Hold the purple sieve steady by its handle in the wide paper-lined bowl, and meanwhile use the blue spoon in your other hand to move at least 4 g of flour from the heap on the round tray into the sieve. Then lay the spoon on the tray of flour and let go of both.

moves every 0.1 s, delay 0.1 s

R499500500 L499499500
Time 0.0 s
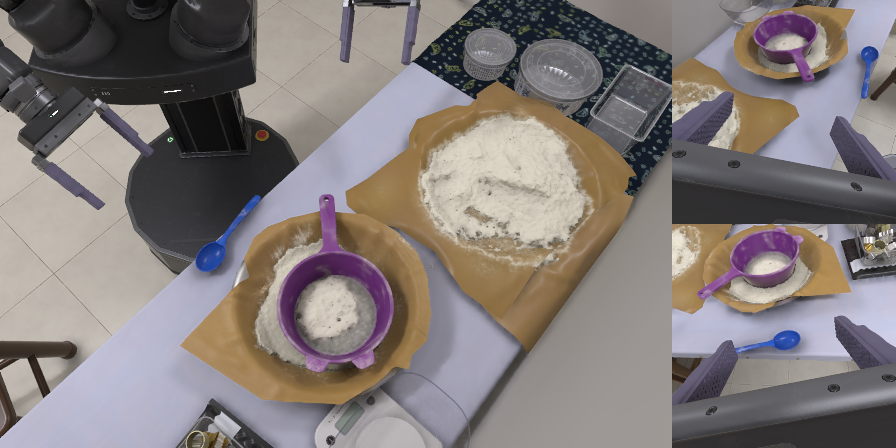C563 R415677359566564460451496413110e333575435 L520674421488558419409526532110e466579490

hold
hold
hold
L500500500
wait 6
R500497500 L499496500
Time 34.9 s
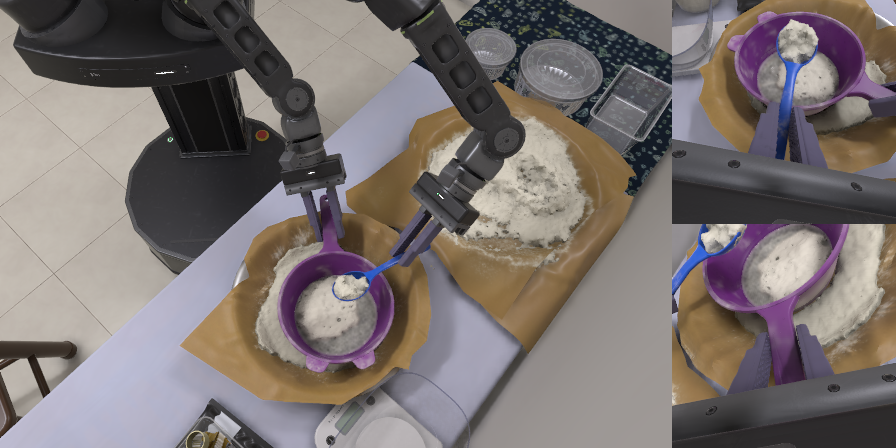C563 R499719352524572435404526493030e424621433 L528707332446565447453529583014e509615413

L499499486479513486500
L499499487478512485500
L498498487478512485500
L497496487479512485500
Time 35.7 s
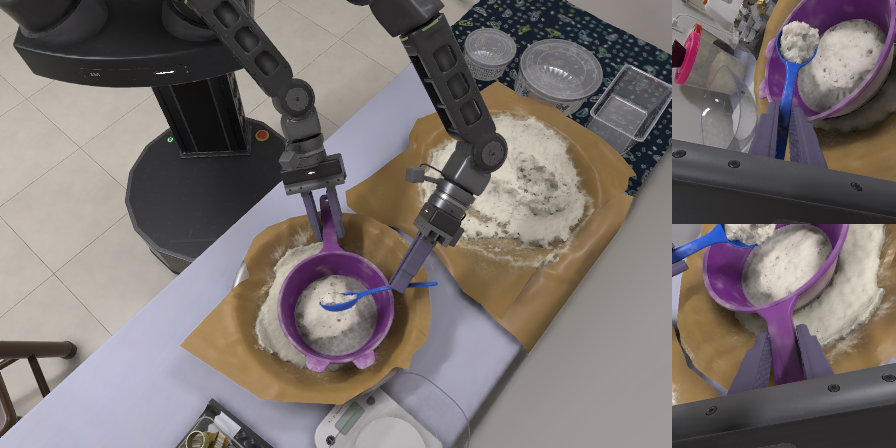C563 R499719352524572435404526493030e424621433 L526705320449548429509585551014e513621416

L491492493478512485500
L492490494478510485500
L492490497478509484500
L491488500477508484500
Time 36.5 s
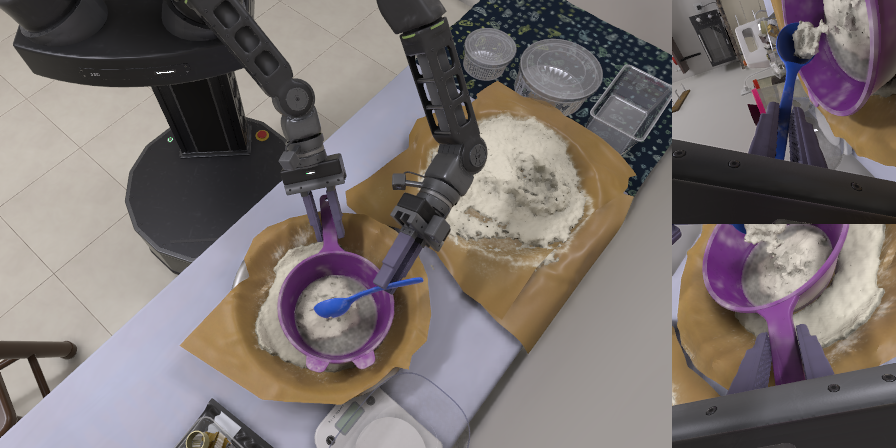C563 R499719352524572435404526493030e424621433 L520696318447522418559579483014e518623424

L491490509477505485500
L491491509479504486500
L493494508484503489500
L495496506489502493500
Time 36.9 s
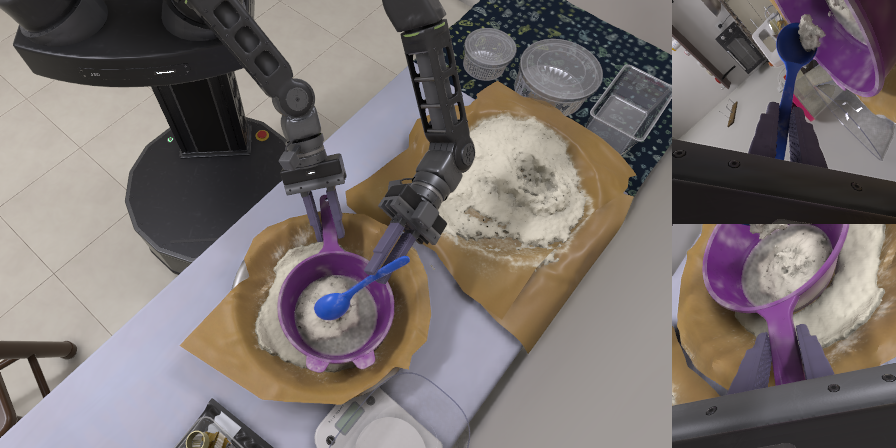C563 R499719352524572435404526493030e424621433 L516693322446508416572556459014e520626428

L497497503494502496500
hold
hold
hold
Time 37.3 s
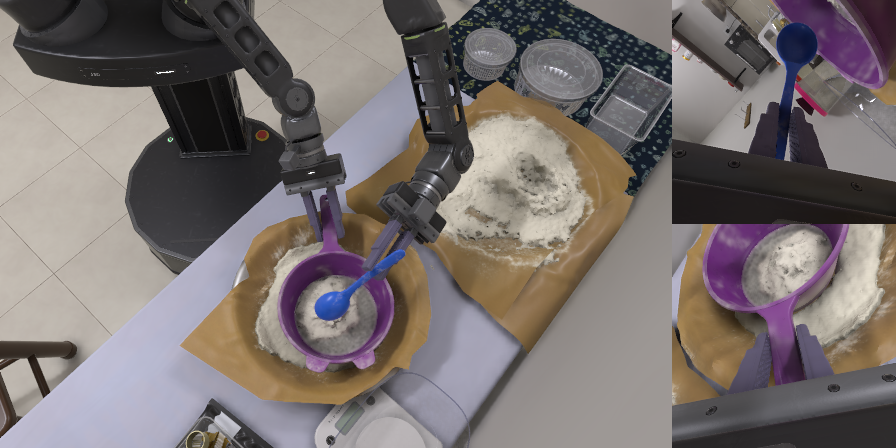C563 R499719352524572435404526493030e424621433 L516693322444505417573551454014e521628428

hold
hold
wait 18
L503498502504499503500
L509497502509498507500
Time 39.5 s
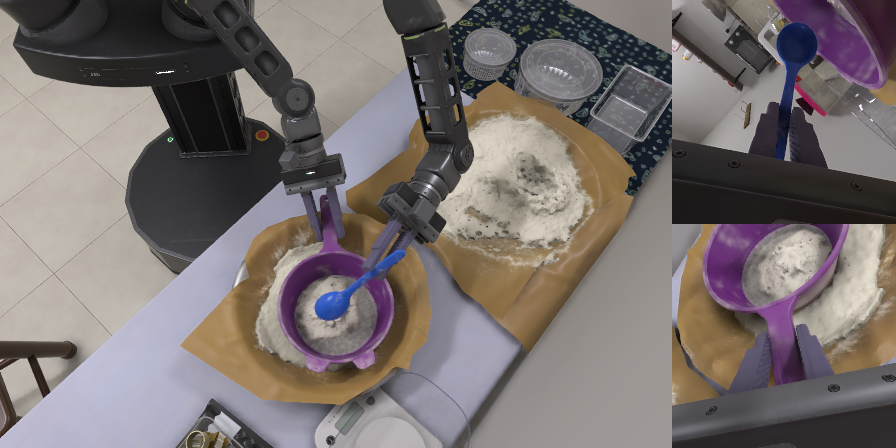C563 R499719352524572435404526493030e424621433 L516693322445506417573552455014e521627428

L515497503515496512500
L521497504520495516500
L524498506523495518500
L524499507525495519500
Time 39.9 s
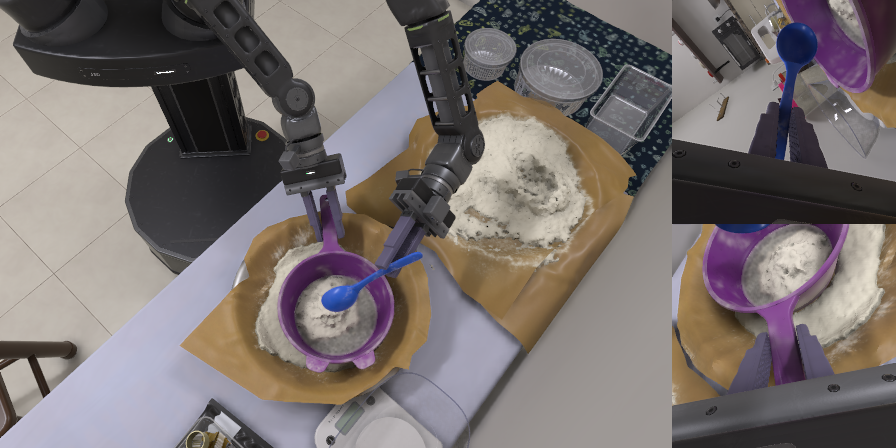C563 R499719352524572435404526493030e424621433 L524692324447516416561575475014e520622428

L523501508525494520500
L524502511524493520500
L525505517523491520500
L525509522522489520500
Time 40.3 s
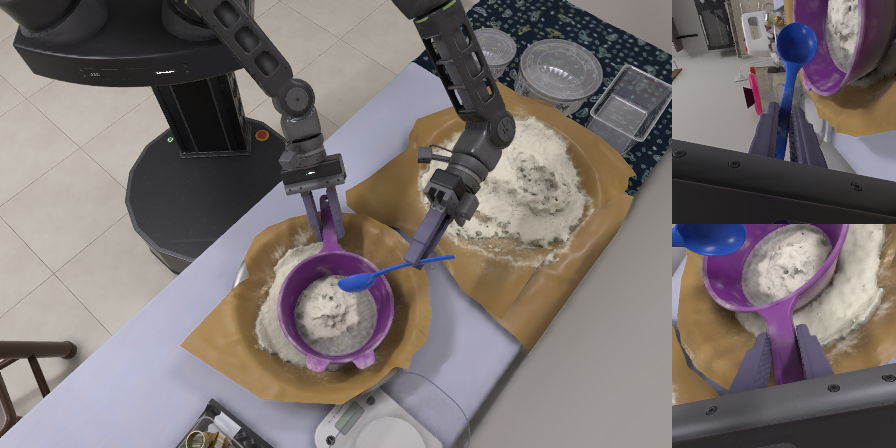C563 R499719352524572435404526493030e424621433 L535693328448530420535593512014e519621426

L526512528520487521500
L526514533519485520500e507503515
L526515539518482519500
L526515543516480519500
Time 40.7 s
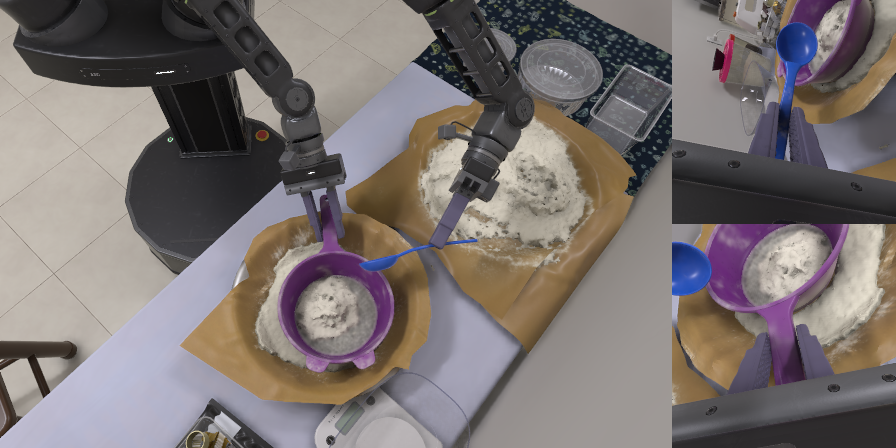C563 R499719352524572435404526493030e424621433 L547700341454539420500590544014e521620432

L524515544515478518500
L522515545515478517500
L519512545515478517500
L518511544515478518500
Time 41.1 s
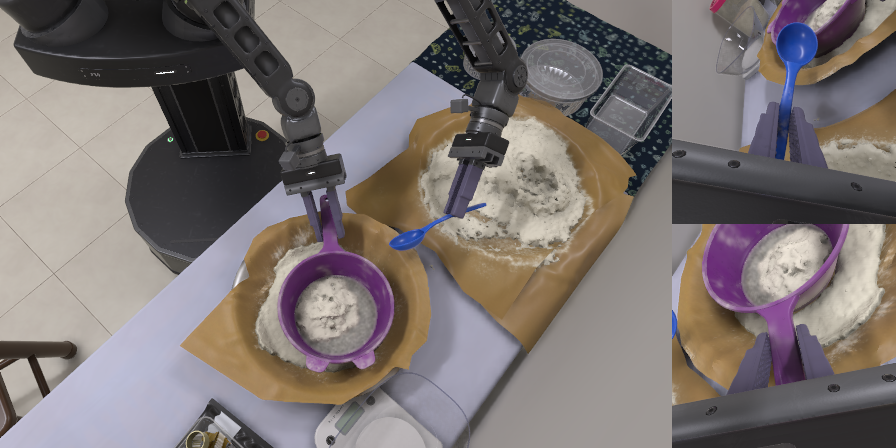C563 R499719352524572435404526493030e424621433 L558707361469547417459572556014e522614441

L516510544515478518500
L515508543515478517500
L514505541515478517500
L513504539515479517500
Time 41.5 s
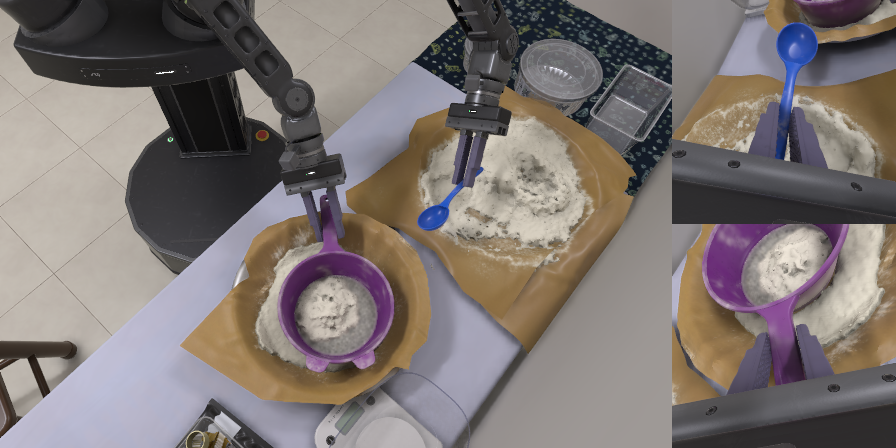C563 R499719352524572435404526493030e424621433 L565711380483559421424543549014e521607445

L512503538515478517500
L512504535515478517500
L513510529512480516500
L515518522507482513500
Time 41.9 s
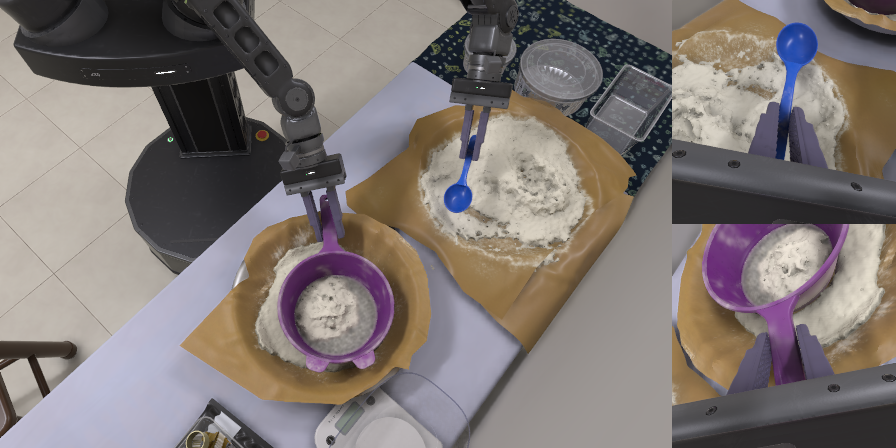C563 R499719352524572435404526493030e424621433 L571713396490572431404511526014e519603445

L513527513502487508500
L511531504498492503500
L506526500497496500500
L501517500
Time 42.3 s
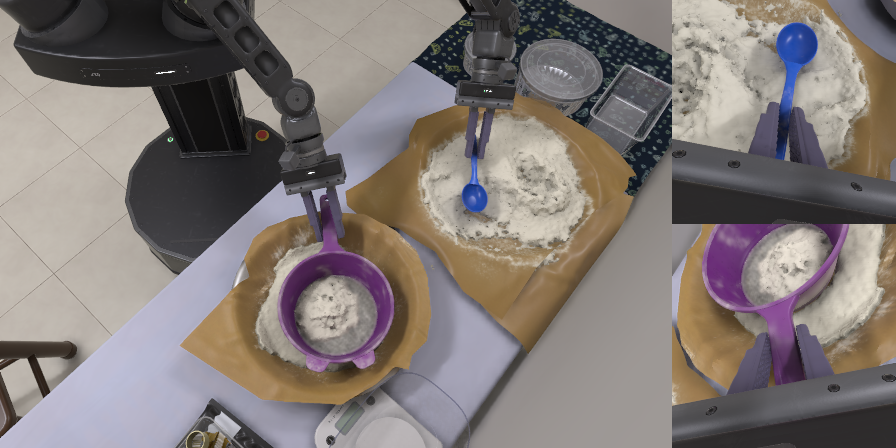C563 R499719352524572435404526493030e424621433 L577726400493572431400499509014e524615446

L499508500
hold
hold
hold
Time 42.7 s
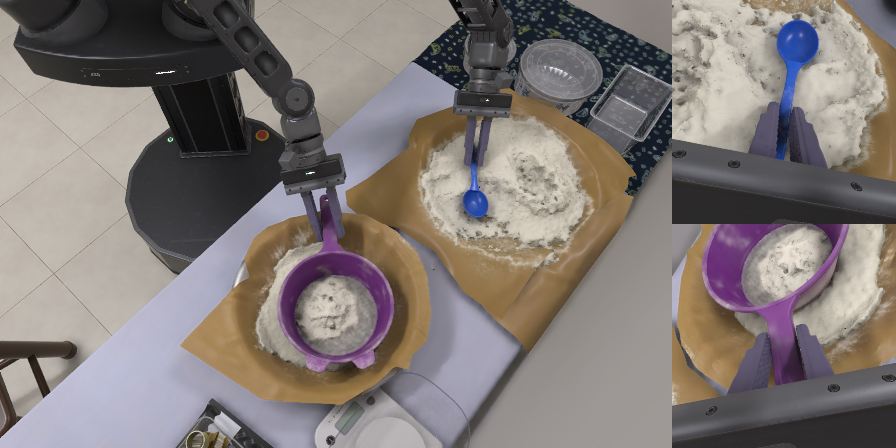C563 R499719352524572435404526493030e424621433 L577729400494572430400500509014e524617446

hold
hold
hold
hold
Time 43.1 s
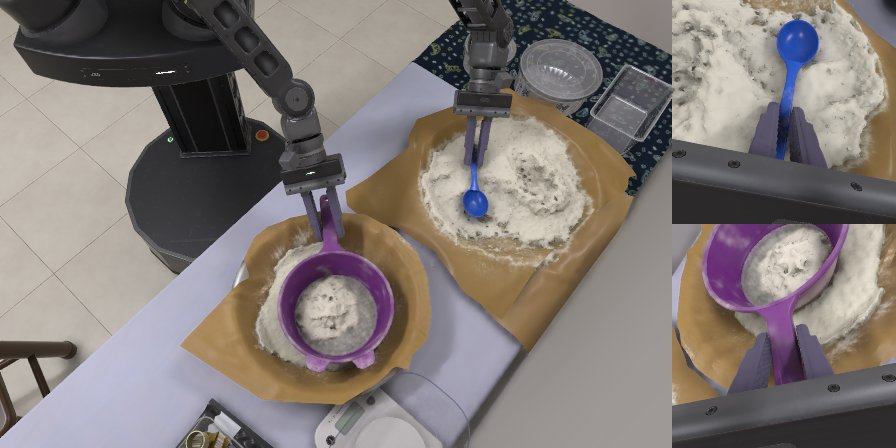C563 R499719352524572435404526493030e424621433 L577729400494572430400500509014e524617446

hold
hold
hold
hold
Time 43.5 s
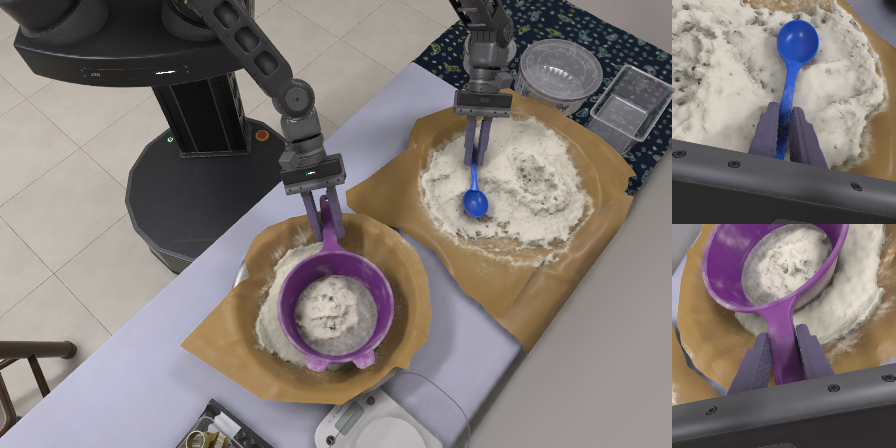C563 R499719352524572435404526493030e424621433 L577729400494572431400500509014e524617446

hold
hold
R499499501499500500524 L499499501500500500522
hold
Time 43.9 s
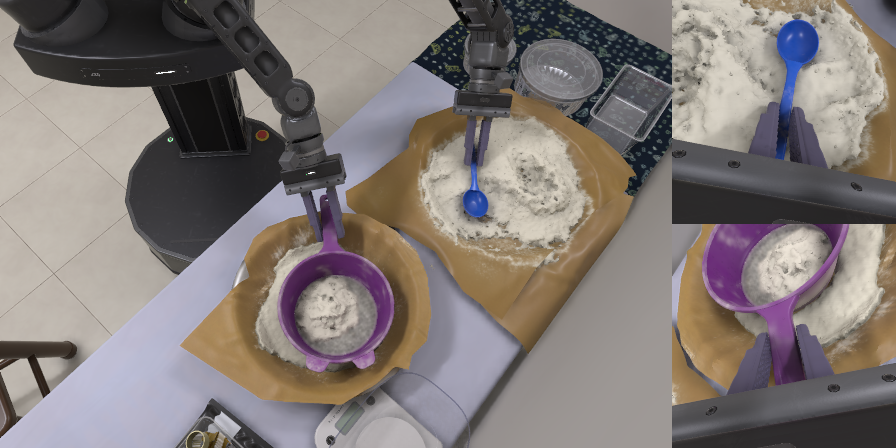C563 R499719352524572435404526493030e424621433 L577729400494572431400500509014e524617446

hold
hold
hold
hold
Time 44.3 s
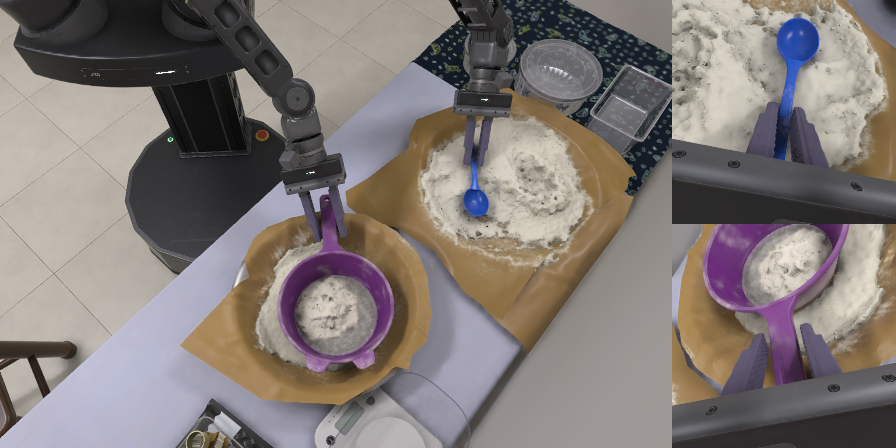C563 R499719352524572435404526493047e424621433 L577729400494572431400500509025e524617446

hold
hold
hold
R498494503 L500493502
